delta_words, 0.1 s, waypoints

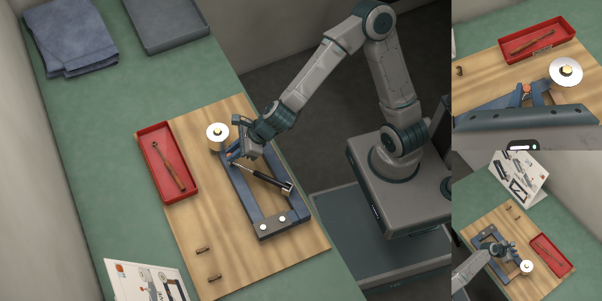R -77 1362 821, -63 77 -4, -6 1 100, 17. Camera 1475, -6 85 52, 100 7 0

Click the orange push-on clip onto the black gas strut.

R right 0 tipaway 0 close 17
